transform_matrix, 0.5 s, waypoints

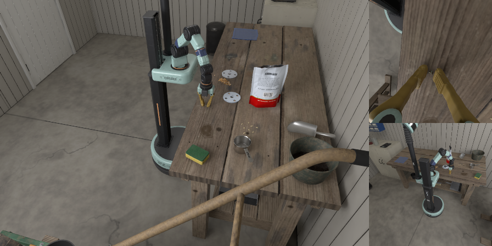R 268 -210 814, 0 1 -100, 100 0 0, 14. Camera 500 -1384 1771, -22 70 -68, 96 27 -3
matrix: 0.003 1.000 0.001 0.268 1.000 -0.003 0.006 -0.210 0.006 0.001 -1.000 0.814; gripper: 0.014

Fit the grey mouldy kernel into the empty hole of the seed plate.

matrix: 0.003 1.000 -0.007 0.251 1.000 -0.003 0.009 -0.209 0.009 -0.007 -1.000 0.812; gripper: 0.013
